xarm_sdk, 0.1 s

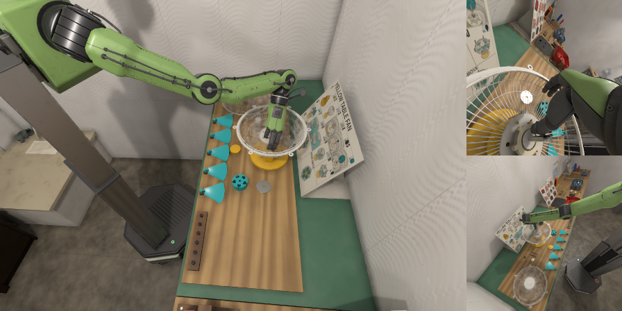R 390 -559 188, -12 15 -98, -88 -47 4, 72, tips 15 4 125, 23 92 126, 6 90 125, -10 41 66. Base. Camera -152 -857 887, 44 42 -79, 62 -78 -7
arm.set_servo_cartesian([389.7, -559.1, 188.1, 177.9, 10.6, -62.3])
arm.set_gripper_position(638)
arm.move_thumb(15.3, 3.6, 124.8)
arm.move_index(23.2, 91.6, 125.6)
arm.move_middle(6.1, 89.7, 125.0)
arm.move_ring(-10.2, 40.5, 66.1)
base.move(0.0, 0.0, 0.0)

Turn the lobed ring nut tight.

arm.set_servo_cartesian([394.1, -556.8, 186.7, 178.8, 11.0, -54.8])
arm.set_gripper_position(659)
arm.move_thumb(15.4, 1.8, 124.8)
arm.move_index(23.3, 91.4, 125.7)
arm.move_middle(6.1, 90.2, 125.3)
arm.move_ring(-10.2, 41.0, 65.9)
